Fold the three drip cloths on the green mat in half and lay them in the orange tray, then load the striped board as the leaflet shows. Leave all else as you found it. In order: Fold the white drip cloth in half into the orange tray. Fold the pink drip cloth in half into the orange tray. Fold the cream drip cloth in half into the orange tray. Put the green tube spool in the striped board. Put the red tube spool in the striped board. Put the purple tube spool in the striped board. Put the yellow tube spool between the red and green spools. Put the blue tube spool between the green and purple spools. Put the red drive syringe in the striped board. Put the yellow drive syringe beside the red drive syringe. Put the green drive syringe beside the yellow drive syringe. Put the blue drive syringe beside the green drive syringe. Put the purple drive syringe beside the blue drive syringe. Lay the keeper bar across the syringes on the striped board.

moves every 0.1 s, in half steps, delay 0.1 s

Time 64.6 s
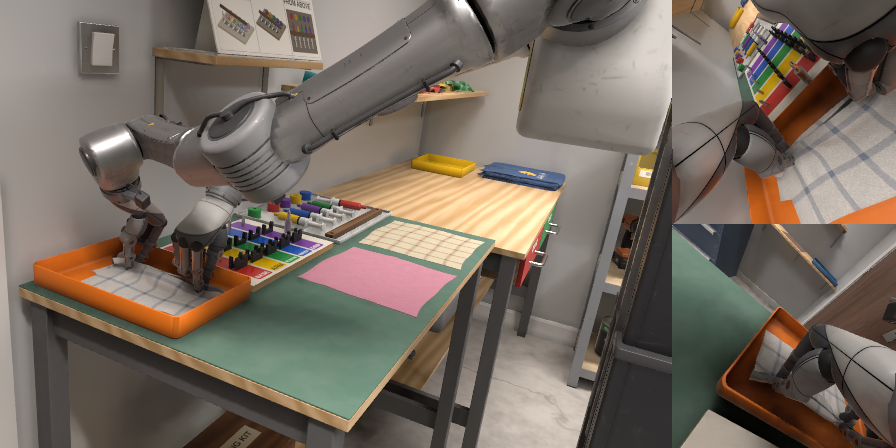C517 R455603471494600503455500411000t516538635i518553635m507549568r489547560e533514538 L421603488474597498455486412000t517458634i518442635m507452568r489454560e484530412

Rt500500499i499510501m500498509r500499507 Lt499506501i499494501m500501510r500501508
Rt500503500i499507501m500499508r500498507 L504496500498502500500t499504501i499495501r500501506
R504496500t500498500i499510501m500500506r500499505 Lt498508501i498491501r500501505
Ri500504500 Lt499503500i499498500m500500502r500501503
Rt499495500i499505500 L504496500500500502500t499504500i499496500m500500502
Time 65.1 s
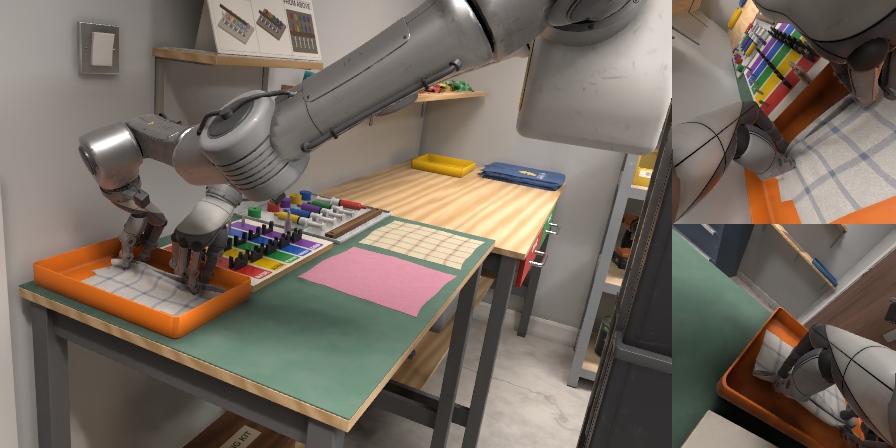C517 R455603471494600503455500411000t517539635i517563636m507547579r489543571e533514538 L421603489474597498455486412005t516464635i517434636m507453578r489456571e484530413

R502496500t500498500i499500500 Lt500500499i500500499
R502494500t499496500i499503500 L504496500t500503500i500496500
R504494500t500498500i500501500 L504494502t500501500i500499500
R506494503t499495500i499505500 L506492503t499504500i499496500
R506492503t500499500i500502500 L506490503t500502500
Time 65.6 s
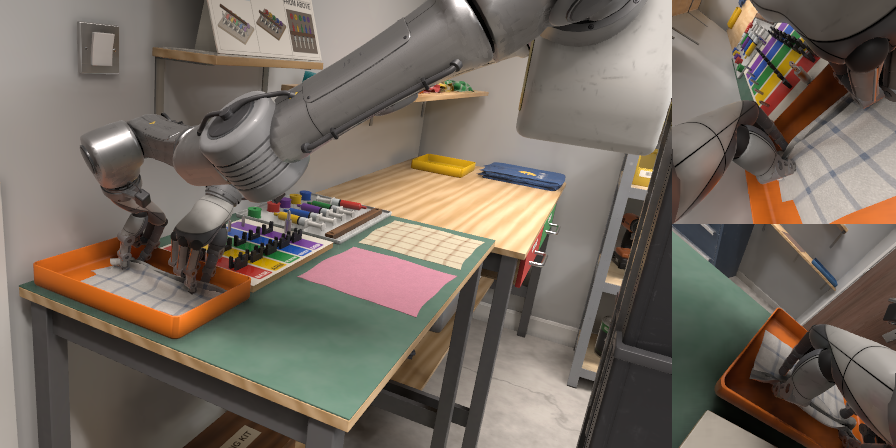C517 R455602471494600503455500411006t516534635i517566635m507547580r489543571e533514538 L421602489474596498455485412009t516467634i517432635m507453580r489457571e484530413

R506488503t500497500i500504500 L506490503t499505500i499495500
R506486503t500499500i500501500 L504488502t500501500i500498500
R506486503t499496500i499505500 L504484502t499504500i500496500
R504482502t500499500i500502500 L506480501t500502500i500498500
R506476501t500496500i500505500 L506476501t499505500i500495500
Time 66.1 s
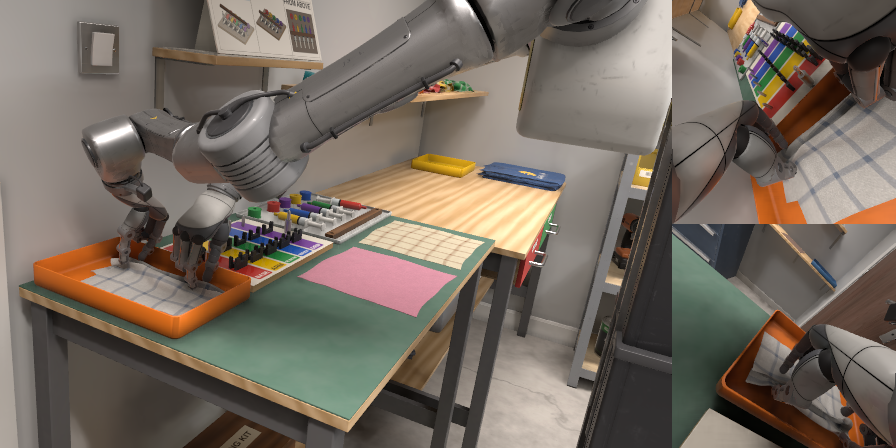C517 R456600472494600503455500411012t515530635i516571635m507547580r489543571e533513540 L422600489474596497455485412015t515471634i516427635m507453580r489457571e484530412

R506470499t500499500i500501500 L506472499t500502500i500498500
R508468499t499496500i499504500 L506468499t499504500i500496500
R508466499t500499500i500501500 L508466497t500502500i500499500
R508464499t500496500i500504500 L508464497t499505500i500495500
R509464495t500499500i500501500 L508464497t500502500i500498500
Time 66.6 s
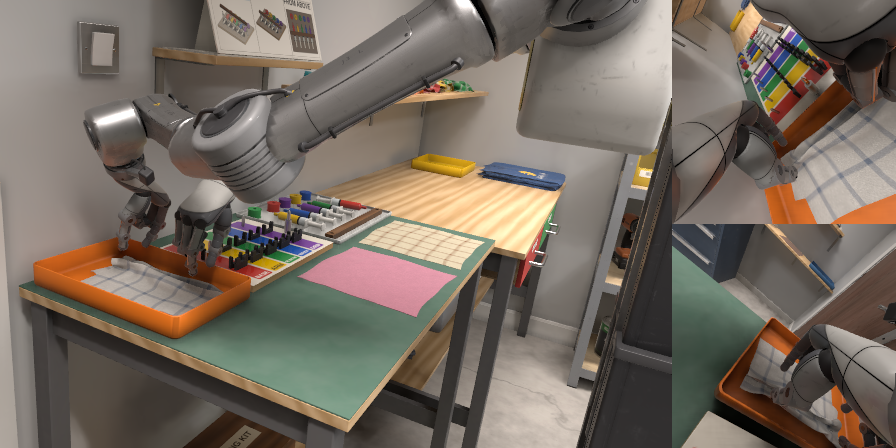C517 R457593471494600503455500411017t515527634i517574635m507547580r489543571e533510544 L423592489473596498455485412022t514476634i516423635m507453580r489457571e483529408

R511464493t499496500i499504500 L509464495t500504500i500496500
R511464493t500499500i500501500 L509464491t500501500i500499500
R513462491t499496500i500504500 L513462489t499504500i500496500
R515462488500500500500t500499500i500501500e495478508 L513460487t500502500i500499500
R518462486t500496500i500504500 L516460486t499505500i500496500
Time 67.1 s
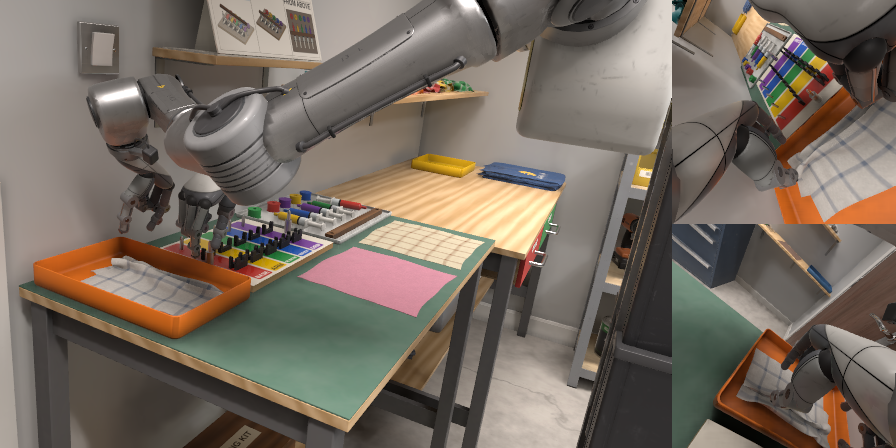C517 R458584469494600503455500411023t514523634i517578635m507547580r489543571e533506547 L425584487473596498455485412029t513480634i516418635m507453580r489457571e482529403

R515464488t499494500i500506500 L515464488t499507500i500493500
R511478493t499490500i500509500 L509478491t499509500i500490500
Rt498489500i499511500 L504492498t499508500i500492500
Rt499491499i500509500
Li500498500
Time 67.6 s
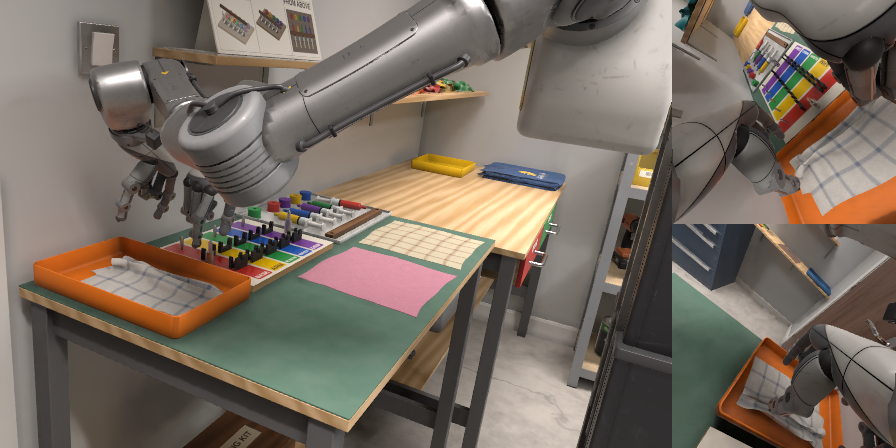C517 R460578467494600503455500411040t512512634i516590636m507547580r489543571e533502549 L426578485474596498455485412044t512490634i516408635m507453580r489457571e481528398

hold
Lt500501500i500501500
L502498498t500502500i500501500
L496500498502500502500t500494500i500509500m500500499r500500499
L492504497504500502500t500501500i500502500m499500500r500500501
L488508497506500503500t501498500i500503500r500500501
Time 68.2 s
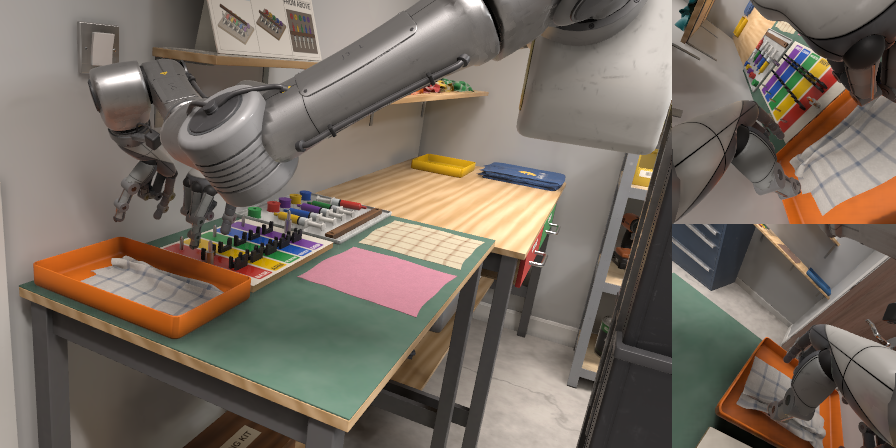C517 R460578467494600503455500411045t512509634i516593636m507547580r489543571e532502549 L426578484473596498455486412045t512492634i516409635m507453580r489457571e481528398

L486510496506502505500t501497500i500503500m500500501
L484510496507502507500t501492500i500505500
L484512496507500507500t502492500i500505500r500500499
L482516496507500507500t501492500i500505500
L482518496507500507500t501493500i500507500
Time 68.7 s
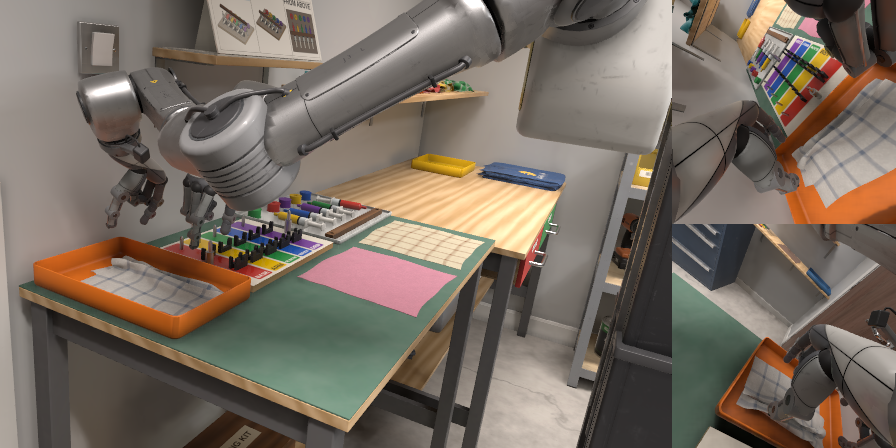C517 R460578467494600503455500411045t512509634i516593636m507547580r489543571e532502549 L421581484470595504455489412034t513485634i516416635m507453580r489457572e482529397

L480518496509502507500t501493500i500510500
L480520498509502507500t502492500i500511500
L480522500509500509500t501490500i500511500
L482524502509500507500t502489500i501511500
L482524502507500507500t502489500i500506500
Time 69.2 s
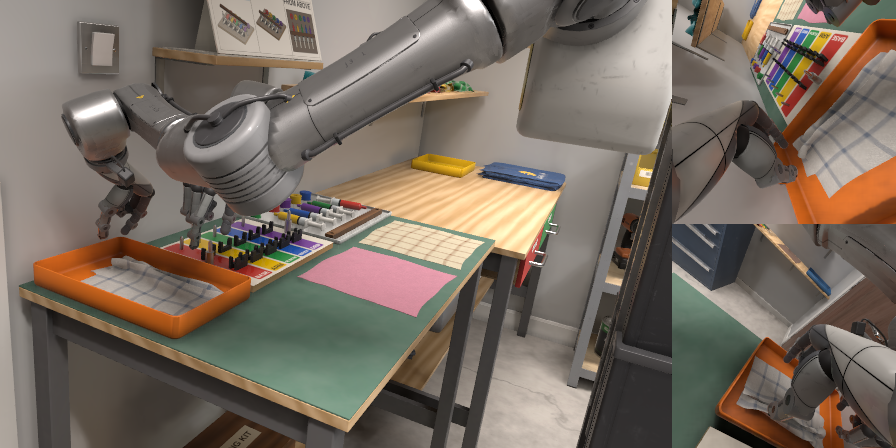C517 R460578467494600503455500411045t512509634i516593636m507547580r489543571e532502549 L415587483464593511454493411016t515473634i517429636m507453580r489457571e483531398

L481524506t501491500i500506500
L481526508502500502500t500496498i501507498m500500499
L483526508t500501500i500501500m500500499
L485524506t500499500i500502500m499500500
L493522505i500502501m500500501
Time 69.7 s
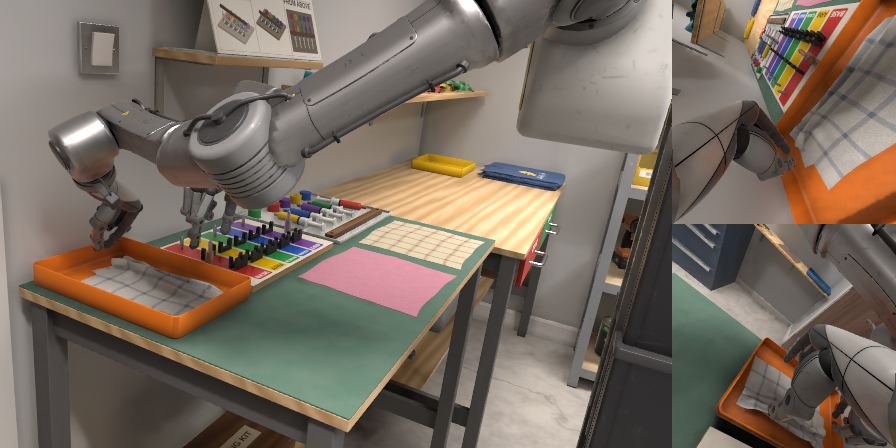C517 R460578467494600503455500411045t512509634i516593636m507547580r489543571e532502549 L409594485462591515454495411000t517462633i518440635m507453580r489457571e483530405

L498518504t501496500i501505500
L502518502t501496500i501505500
L502516500t501496500
L502512500t501496500
L504508500t501496500
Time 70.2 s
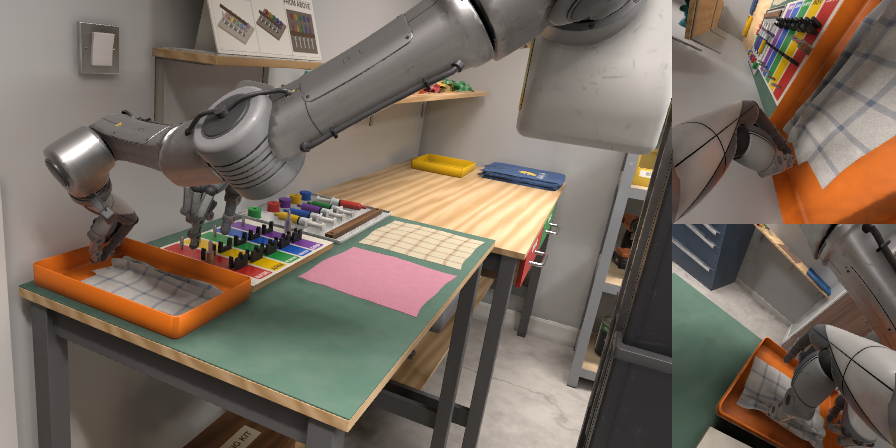C517 R460578467494600503455500411045t512509634i516593636m507547580r489543571e532502549 L408600485462591515454495411000t517458634i518443636m507453581r489457571e483529410

L504506500t500495498i501508497m500500499
L504506500i500506498m500500496r500500497
hold
Li501505499m500500496r500500497
Lt500496499m500500497r500499497
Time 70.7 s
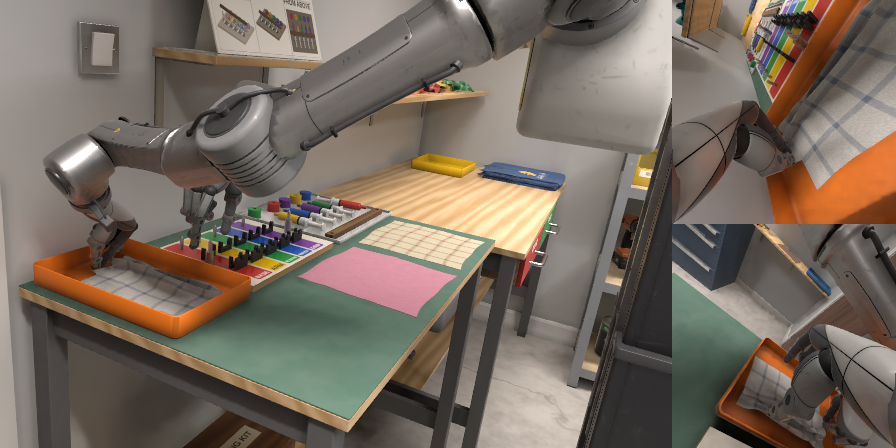C517 R460578467494600503455500411045t512509634i516593636m507547580r489543571e532502549 L407603486462591515454495411000t517457634i518445636m507453577r489456569e483529412

Lm500500497
Li501503499
Lt501496499i500502499
Li500501500m500500501r500500501
Lm500500502
Lt501496499r500501502
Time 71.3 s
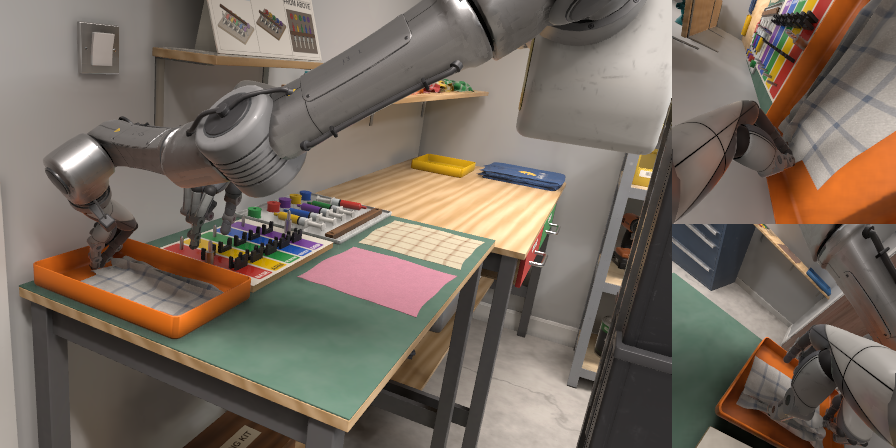C517 R460578467494600503455500411045t512509634i516593636m507547580r489543571e532502549 L407603486462591514454495411000t517459635i518446635m507453574r489456566e483529412

Lt501495498i501502499
Lr500500499
Lt501496499i500502499m500500499
hold
hold
Lt501496499i500499500
Lm500500501r500500501
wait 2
Li500499500m500500501r500500501
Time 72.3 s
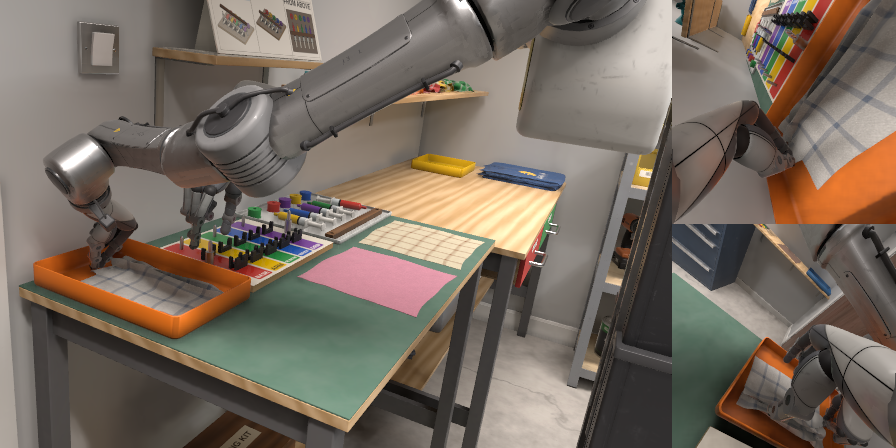C517 R460578467494600503455500411045t512509634i516593636m507547580r489543571e532502549 L407603486462591514454495411000t517459635i519447635m507453576r489456567e483529412

Lt501497498
Li500498500
L506496499t501496498i500499500
L506498499t501495499m500500499r500500499
L506502499m500500498
L508502499r500500498
hold
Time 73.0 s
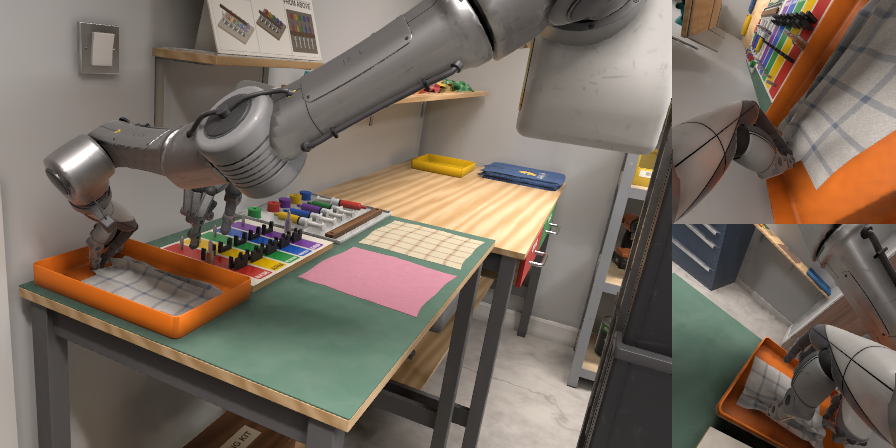C517 R460578467494600503455500411045t512509634i516593636m507547580r489543571e532502549 L408603485462591514454495411000t517460634i519447635m507453575r489456567e483529412

Lm500500499
hold
Lt501496499
L504498500
Lt501496498
L502496498t501494498i501502499
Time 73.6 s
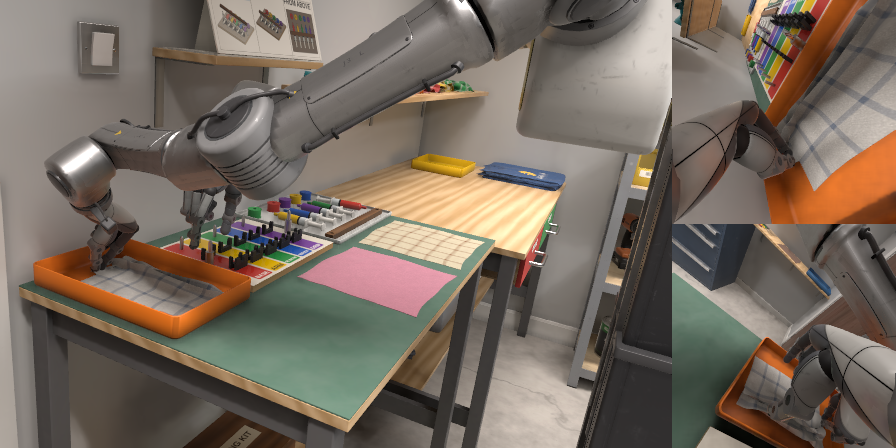C517 R460578467494600503455500411045t512509634i516593636m507547580r489543571e532502549 L408604485462591514454495411000t517460634i519447635m507453574r489456566e483529412

L501496494t503483494i503513494
L499496488t505473489i504523487m500500498r500499498
L498496484t506471488i503525486m500500497r500499497
L496498481i500523487m500500497
L496498481t506472488i504526486m500500497r500499497
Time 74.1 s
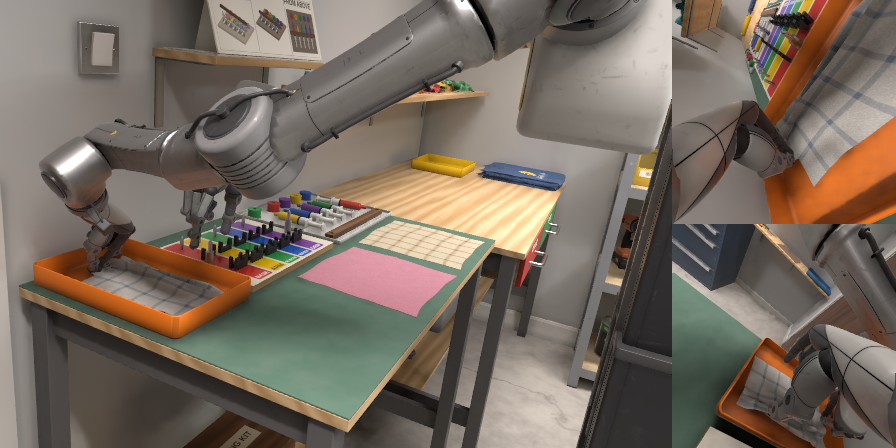C517 R460578467494600503455500411045t512509634i516593636m507547580r489543571e532502549 L407604483462591514454495411000t517457634i519448635m507453571r489455563e483529411

L496496481m500499497
L496496479r500499498
L496496479
L496498481t503471487i505528485
L497498488t503471487
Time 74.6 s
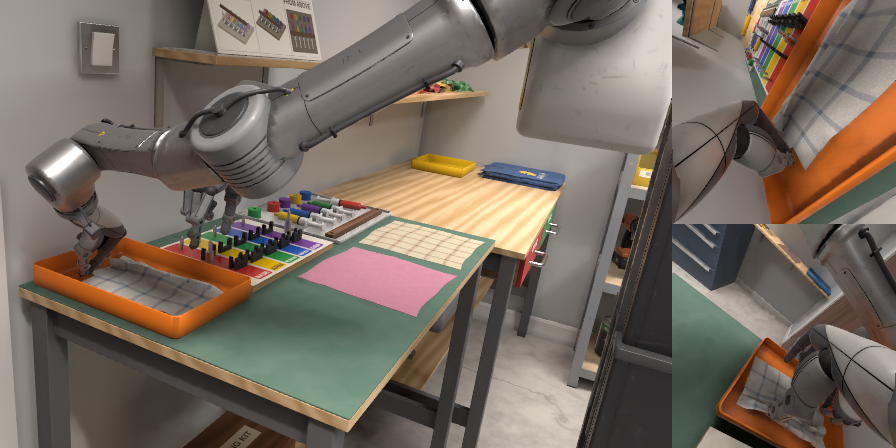C517 R460578467494600503455500411045t512509634i516593636m507547580r489543571e532502549 L405604478462591515454495411000t517457634i518447635m507452568r489454561e482528409

L499498492t503471487
Lt503472488i505528485
Lt505478491i504521490m500499498r500499498
Lt503487495i502512495m500499497
Lt501496498i501503499r500499498
